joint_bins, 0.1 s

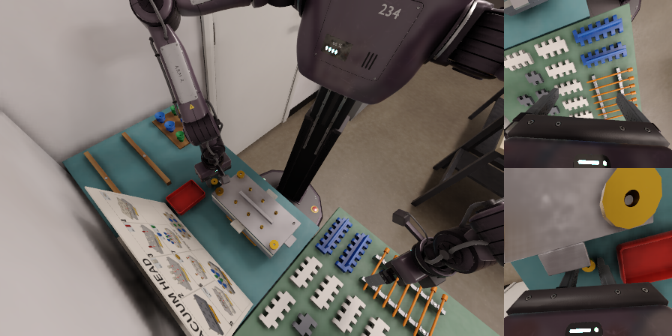R joints 77 44 -126 100 -47 -17 -105, 371 -223 15, 0 0 -100, 92 -39 0, 35. L joints 109 68 -131 113 -66 -2 -172, 401 330 182, 0 0 -100, -82 57 0, 110. Torso joints 873. Base. Camera 690 57 740, -51 -23 -83, -53 84 9

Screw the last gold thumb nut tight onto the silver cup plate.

128 128 128 128 128 128 128 1 128 128 128 128 128 128 128 255 128 128 128 128
